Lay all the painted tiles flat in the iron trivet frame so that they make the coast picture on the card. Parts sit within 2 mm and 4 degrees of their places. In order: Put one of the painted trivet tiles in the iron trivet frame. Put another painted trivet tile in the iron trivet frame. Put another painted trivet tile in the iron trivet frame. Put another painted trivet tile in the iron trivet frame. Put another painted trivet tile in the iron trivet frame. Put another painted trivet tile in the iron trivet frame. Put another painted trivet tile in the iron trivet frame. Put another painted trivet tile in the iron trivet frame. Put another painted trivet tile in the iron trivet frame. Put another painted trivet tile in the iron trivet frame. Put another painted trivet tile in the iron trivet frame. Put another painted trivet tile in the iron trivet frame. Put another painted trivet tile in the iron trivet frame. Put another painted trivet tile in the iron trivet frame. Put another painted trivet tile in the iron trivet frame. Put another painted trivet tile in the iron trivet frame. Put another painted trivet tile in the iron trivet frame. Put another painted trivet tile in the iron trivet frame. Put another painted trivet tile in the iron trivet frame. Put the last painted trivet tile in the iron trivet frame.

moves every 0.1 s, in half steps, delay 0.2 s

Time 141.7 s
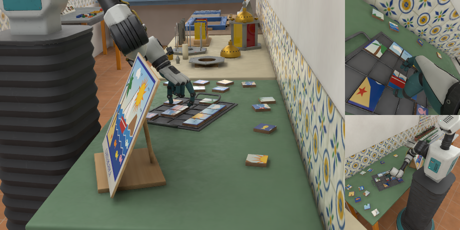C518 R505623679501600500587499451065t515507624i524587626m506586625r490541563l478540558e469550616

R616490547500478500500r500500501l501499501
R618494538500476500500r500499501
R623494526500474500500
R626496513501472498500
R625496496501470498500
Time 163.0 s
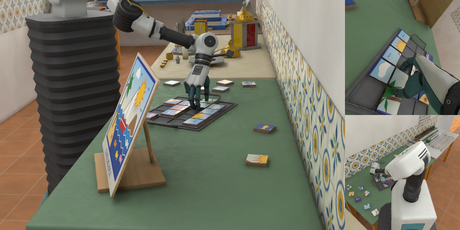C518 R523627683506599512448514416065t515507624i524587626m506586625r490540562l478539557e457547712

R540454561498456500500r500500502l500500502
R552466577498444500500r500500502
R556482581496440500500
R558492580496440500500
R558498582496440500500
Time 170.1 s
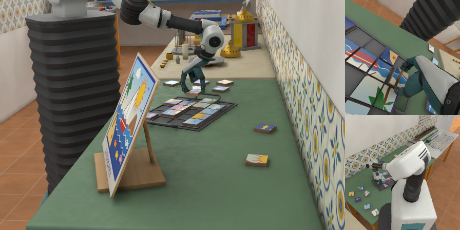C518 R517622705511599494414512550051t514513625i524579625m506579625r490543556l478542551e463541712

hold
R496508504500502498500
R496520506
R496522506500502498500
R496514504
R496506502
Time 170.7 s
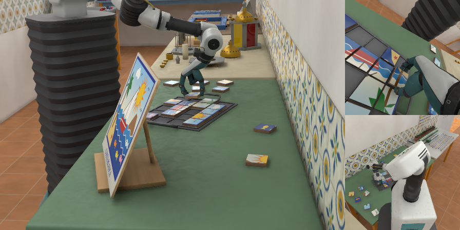C518 R517625705512599494414513550051t514513625i524579625m506579625r490543556l478542551e462543713

R498502502t501510499i500494500m500496499
Rt500504500i500498500m500498500
Rt500499500i500501500m500501500
R496496502t500497500i500503500m500503500
Rt500495500i500505500m500505500
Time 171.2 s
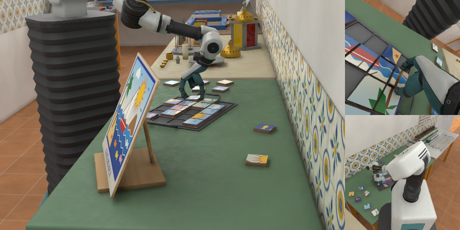C518 R517628705512599494414513550052t514512625i524579625m506580625r490543556l478542551e463545715

Rt500495500i500506500m500505500r500498504l500498504
Rt500497500i500504500r500499504l500499503
Rr500498507l501498505
R498492504t501500500l500500503
R498478508500502500500t501501500r500500503l500500503
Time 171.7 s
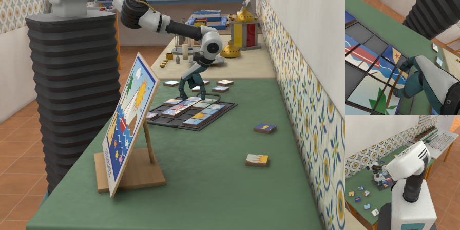C518 R517628705512599493415514550064t514507625i524586625m506586625r490541559l478540554e463545715

R496462518500504500500r500500502l500500502
R493452544500514500500r500500502
R486454576502522500500l500500501
R481466601502532502500r500500501l501500501
R477480613504536504500
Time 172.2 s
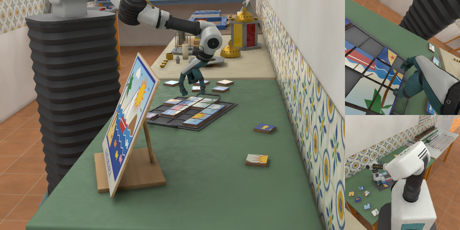C518 R516622709512599493417514553064t515507625i524586625m506586625r490541565l478540558e461540709

R475490619504540504500
R471494619504542504500l500499501
R467496615504544502500
R463496609506546502500
R459496601506546502500
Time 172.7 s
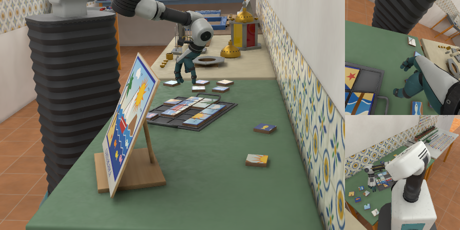C518 R510618735507599491436511576064t515507625i524586625m506586625r490541566l479539559e457532702

R456498593506544502500
R454498583504542500500
R452498575504542500500
R452498565506540500500
R450498557506538500500
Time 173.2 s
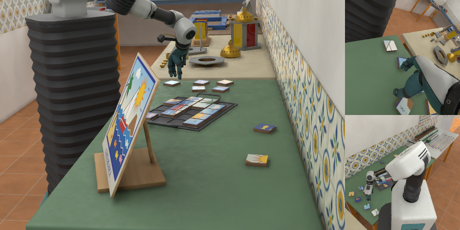C518 R499618759502600493469507595064t515507625i524586625m506586625r490540566l479539560e453530698

R445498551504538500500
R443498548504538500500
R441498544504538500500
R439500538504538500500
R433506532504538500500
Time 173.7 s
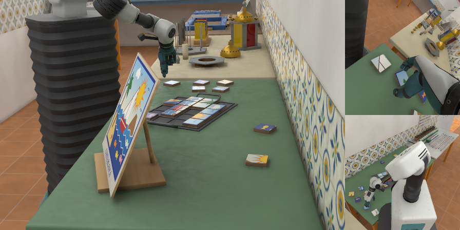C518 R486618773500600496503504600064t515507625i524586625m506586625r490540566l479539560e441535696

R433516526504538500500
R448522517502528498500
R470522511502518498500
R488516504
hold
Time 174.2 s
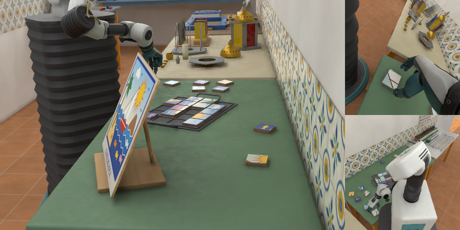C518 R470620780500600500534500594064t515507625i524586625m506586625r490540566l479539560e409551703

R502500502
hold
hold
hold
hold
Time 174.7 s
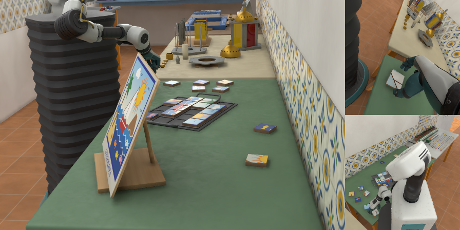C518 R469623780500600501537500593064t515507625i524586625m506586625r490540566l479539560e404554706

R502500504
hold
hold
hold
R500516504
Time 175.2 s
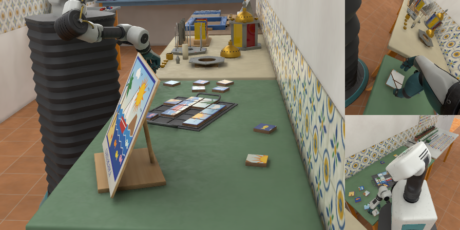C518 R469623780500600500537500593064t515507625i524586625m506586625r490540566l479539560e404554706

R500534504498500502500
R500538504
R502528504t500505500i500495500m500495500
Rt500509500
Rt500504500i500495500m500495500
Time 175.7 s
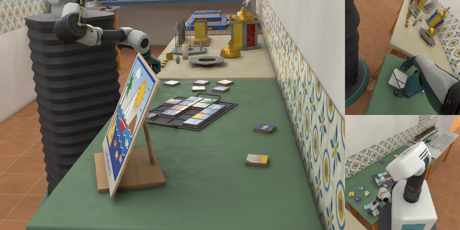C518 R469628780499600500537500593064t515507625i524586625m506586625r490540566l479539560e402558711

R500498502t500499500i500495500m500495500
Rt500500499i500499500m500499500
Rt500508499i500499499m500499499r500500499l500501499
Rt501514499i499497500m500497499r500500497l501500497
Rt501514499i499495500m500495499l501500497
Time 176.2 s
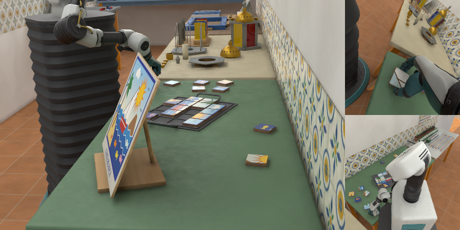C518 R469630780499600500537500593054t515510625i524580626m506580625r490540566l479539560e402559712

R500496504i499492500m500492499r500500497l501500497
R500480502t500512499r500500497l501500497
R502462500500504500500
R512452494500516500500t500513498r500500497l500500498
R522454487498530500500
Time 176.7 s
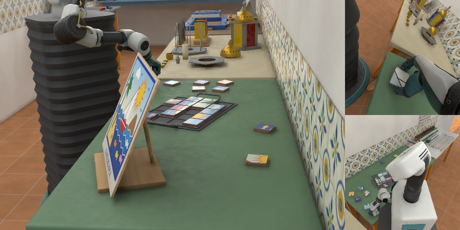C518 R469629780499600500537501593051t515514624i524580626m506580625r491540562l479539555e402558711

R530462481498542500500t501514498r499501497l500501498
R531474477498548500500
R533482475498550500500
R533488473498554502500r500501499l500501499
R535492469498558502500
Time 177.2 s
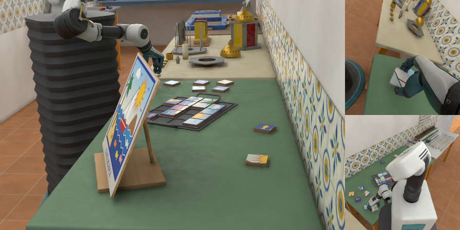C518 R474620776499600499560501580051t515514624i524580626m506580625r490541558l479540552e404552704

R539496467496560502500
R541498463496562502500r500501499l500501499
R541498463498564502500
R541498459498566502500
R539498459498564502500
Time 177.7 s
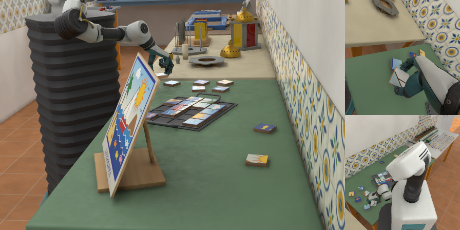C518 R483618768496600499591504542051t515514624i524580626m506580625r490542557l478541551e405553705

R539498455498564502500
R539500453498566502500
R541500451498566502500
R539498451498566502500
R539498447498566504500
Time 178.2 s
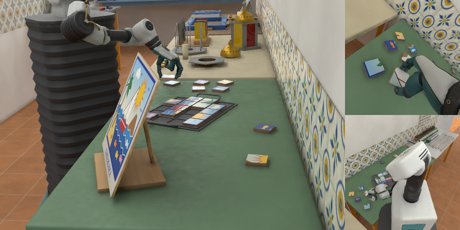C518 R493618757494600502599506487051t515514624i524580626m506580625r490542556l478542551e410556707

R537498445500566504500
R536498441500564502500
R534496439500564502500
R532496435500566502500
R532496433500564502500
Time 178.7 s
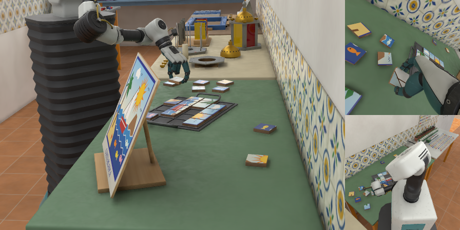C518 R503618743494600506576508436051t515514624i524580626m506580625r490542556l478542551e423555707

R530496427502564502500
R528496421502564502500
R526496413502566500500
R524496407502564500500
R519496395502564500500
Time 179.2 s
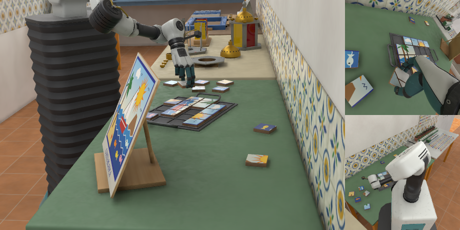C518 R511618725497599510529511405051t515514624i524580626m506580625r490542556l478542551e439545701

R517496384502564502500
R511494374500558500500
R502494368500552500500
R494500368500542500500
R489508374502534500500
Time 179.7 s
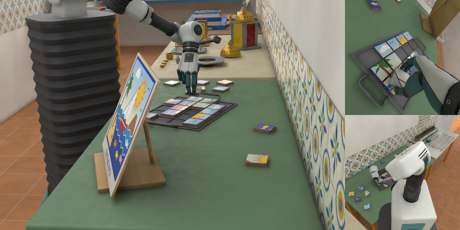C518 R517619697504599512475513404051t515514624i524580626m506580625r490542556l478542551e452528697

R486516410500522500500
R489518450
R492512486498502500500
R496502498
hold
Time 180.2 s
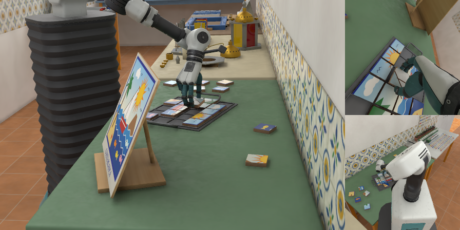C518 R516622670507599512451514414051t515514624i524580626m506580625r490542556l478542551e453531699

hold
hold
hold
R498494504
R496492504
hold
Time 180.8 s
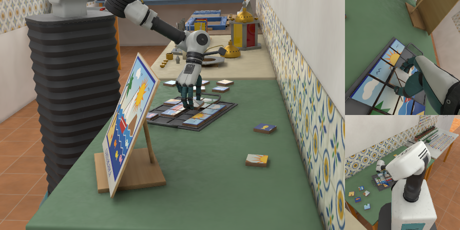C518 R516623670507599512451513414051t515514624i524580626m506580625r490542556l478542551e452533699

hold
hold
R498506502498500500500
R496518502496502500500
R496522504
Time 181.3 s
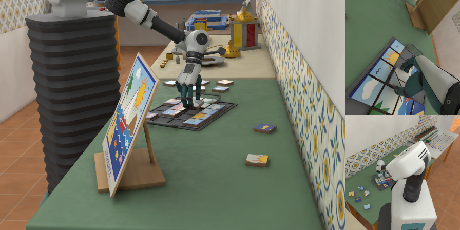C518 R515623670507599511451513414051t515514624i524580626m506580625r490542556l478542551e452532699

R498512504
R498504504
R498500504t501510499i500495499m499495499
R498498502t500503500i500498500m500498500
R498496502t500499500i500501500m500501500
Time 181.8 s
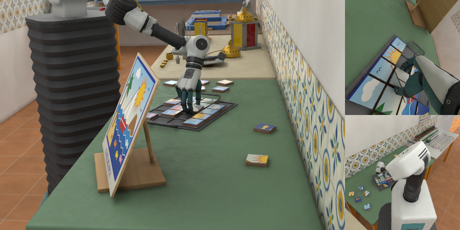C518 R515627670507599510450512414051t515514624i524580626m506580625r490542556l478542551e452539703

Rt500497500i500503500m500503500
Rt500495500i500505500m500505500
Rt500495500i500505500m500505500r500500503l500498504
Rr500499504l500499503
Rt500499500m500501500r500500505l501498506
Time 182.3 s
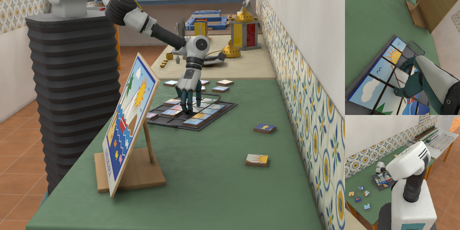C518 R515628670507599510450512414060t515509624i524584626m506584625r490542556l478542551e452540703

R498492504r500499504l500500503
R500476508498498500500r500500503l500500503
R504460518498494500500l500500502
R519448550498482500500r500500502
R530450583498470502500
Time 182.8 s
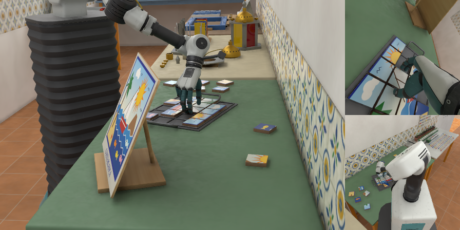C518 R515625671507599509451511413064t515507624i524586626m506586625r490541563l478540557e452538702

R541466611498462502500l501500501
R545484623498458502500r500499501
R549496629498458502500
R552498631496456502500r500499501l500499501
R549498629496456500500
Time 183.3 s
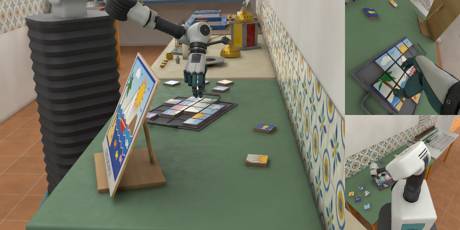C518 R524618694503600509478509403064t515507624i524587626m506586625r490541565l479540559e452536701

R549498629496456500500
R550498631496456500500
R549500629496456498500
R547500629496454498500
R547498627494456498500
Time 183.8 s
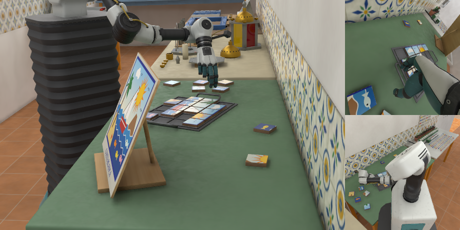C518 R536617726499600506515506401064t515507624i524587626m506586625r490540566l479539560e453561725

R549498629496456498500
R547500625496456498500
R545506623496456496500
R543512617496460496500
R530520585498472498500
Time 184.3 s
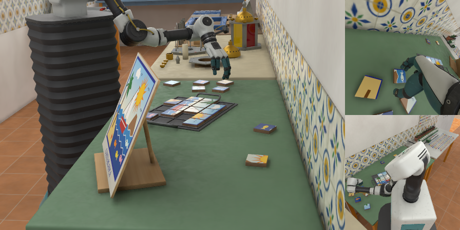C518 R548618757498600501552502415064t515507624i524587626m506586625r490540566l479539560e457570753

R515522546500484498500
R504516516
R500504504
hold
hold
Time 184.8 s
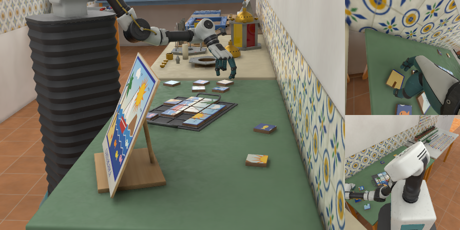C518 R554623773500600500567500425064t515507624i524587626m506586625r490540566l479539560e459570768

hold
hold
R498498498
R498498496
hold
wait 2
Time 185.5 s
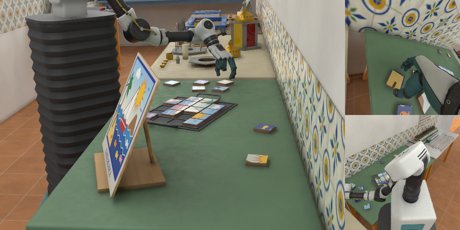C518 R554623772500600500566500425064t515507624i524587626m506586625r490540566l479539560e459570768

R496514500500498500500
R496532500
R496536500
R498524502t500505500i500495500m500495500
R498512502i500490500
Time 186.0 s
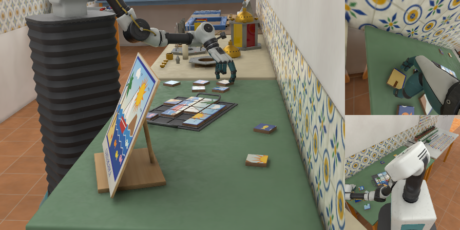C518 R554628772500600500567500426064t515507624i524587626m506586625r490540566l479539560e459570768

Rt500505500i500496500m500495500
Rt500504500i500495500m500495500
Rt500503500i500498500m500499500
Rt500507499i500496499m500497499r500500498l500501498
Rt501513499i499494499m500495499r500500497l501500497
Rm500495499l501500497
R498492500t501514499i499492500m500493499r500500497l501501497
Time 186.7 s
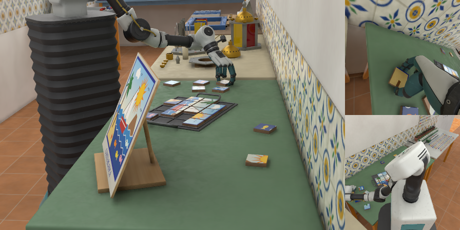C518 R554630772500600500567500426053t515512624i524580626m506580625r490540565l479539559e459570769

R498478500r500500497l501500497
R496460498500496500500i500492499r500500497l500500498
R488448488500480500500r500500497l500500498
R477446475500460500500
R469458465500446502500r499501498l500501498
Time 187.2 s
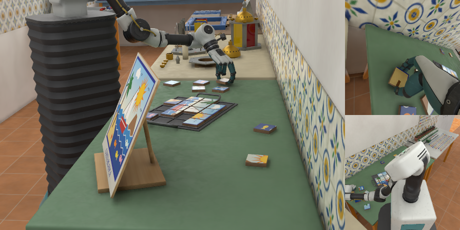C518 R554627772500600500568500426051t515513624i524579626m506579625r491540560l479539555e459570768

R467470463502438502500
R467480463502436502500
R467486465502438502500r500501499l500501499
R467492465500438502500
R467494465500438502500
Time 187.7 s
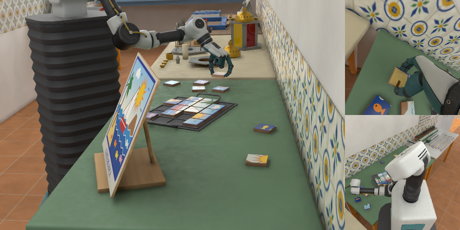C518 R547618764499600500593502463051t515513625i524579625m506579625r490541558l479540552e449572744

R467496465502438502500r500501499l500501499
R467496463502436504500
R467496463500436504500
R469496465500440502500
R471496467500444502500
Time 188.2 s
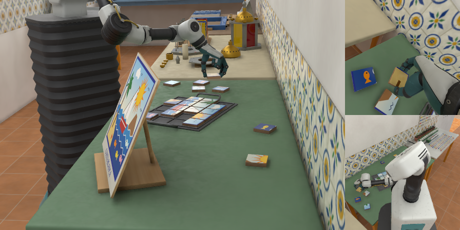C518 R539618755496600499598504517051t515513625i524579625m506579625r490542556l478542551e444558716

R473496469500446502500
R477496473500452502500
R479496475500458502500
R479496477500462502500
R481496478498464502500
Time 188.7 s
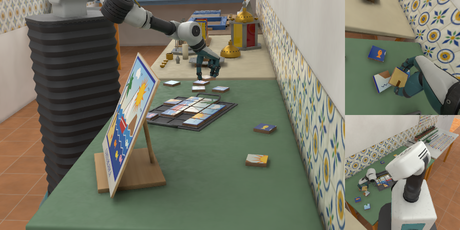C518 R532618746496600496579506562051t515513625i524579625m506579625r490542556l478542551e449536700

R481496480498466502500
R482496482500468500500
R482496482500468500500
R482496482498466502500
R480494483498462502500
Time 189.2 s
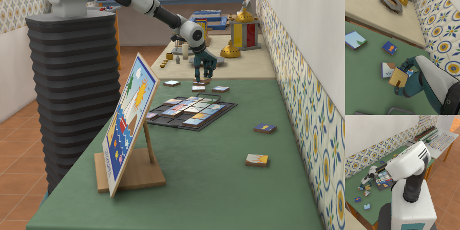C518 R527618741497600495555506583051t515513625i524579625m506579625r490542556l478542551e456522697

R477494481498460502500
R475494477498456500500
R471496473498450500500
R469496469498444500500
R467496467498440502500
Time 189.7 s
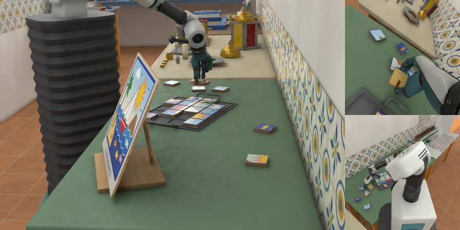C518 R523618735498600492526508596051t515513625i524579625m506579625r490542556l478542551e460518698

R465496465498438502500
R465496465496438500500
R463496465496438498500
R463496465496438500500
R463498463498436500500
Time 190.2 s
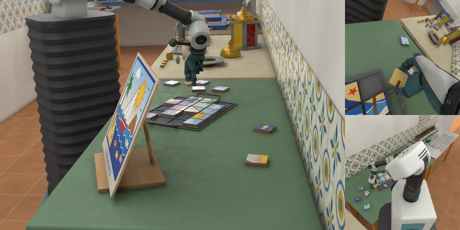C518 R515618726503600491475509596051t515513625i524579625m506579625r490542556l478542551e459521698

R465500465498438500500
R465506465498438498500
R465510465496440498500
R473514473498454500500
R482512484498468500500t502514498i499493499r500501500
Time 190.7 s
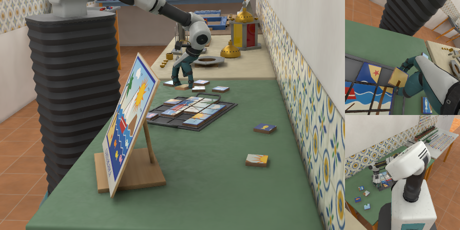C518 R507619717509599493428512569051t515513625i524579625m506579625r490542556l478542551e458522698

R492508496
hold
hold
R498494502
hold
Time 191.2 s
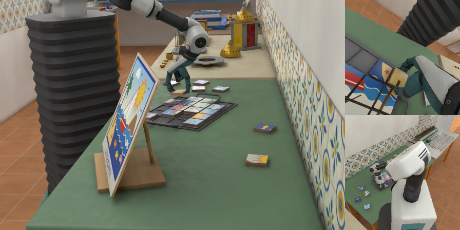C518 R503623712511599494414512549051t516513624i524579625m506579625r490543556l478542551e456527699

hold
R498510504500498500500
R500522506498496498500
R498524506
R500512504
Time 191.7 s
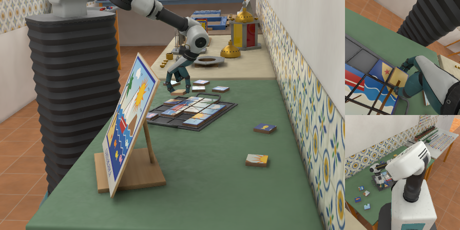C518 R503623712511599494414513549051t516513624i524579625m506579625r490543556l478542551e456528699

R498506502500500500500
Rt500510499i499494500m500495499
Rt500503500i500498500m500498500
R500496502t500499500i500501500m500501500
Rt500497500i500503500m500504500
